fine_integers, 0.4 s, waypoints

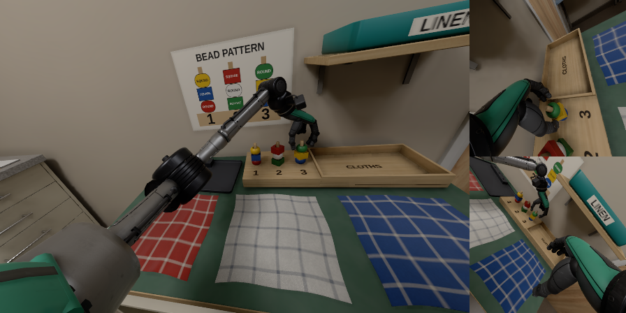R 515 -184 263, 9 0 -100, 75 66 7, 88, tips 15 -5 124, 21 98 126, 4 99 125, -12 99 122, -28 99 105. L 722 128 115, -1 0 -100, -74 67 1, 51, tips 15 -14 124, 24 -80 125, 6 -80 125, -10 -41 66, -21 -39 60. Base. Head 32 17. Camera 200 49 381, 71 50 -50, 51 -85 -14
51517,-18352,26338,12583,27894,613,8794,1515,-475,12433,2099,9754,12560,401,9884,12530,-1247,9892,12167,-2815,9904,10496,72179,12793,11494,12763,-28640,-59,5085,1503,-1391,12431,2402,-7976,12530,622,-7976,12541,-970,-4061,6574,-2097,-3907,5996,0,0,0,5512,2994

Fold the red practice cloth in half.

51615,-14287,24889,14015,27413,591,6300,1518,542,12415,2097,8904,12536,403,8838,12530,-1244,8535,12167,-2713,8704,10945,71544,13229,15915,12804,-28633,-88,5201,1510,-1314,12431,2400,-8013,12531,618,-7991,12537,-973,-4061,6588,-2069,-3910,6000,29,32,-8,5511,2989
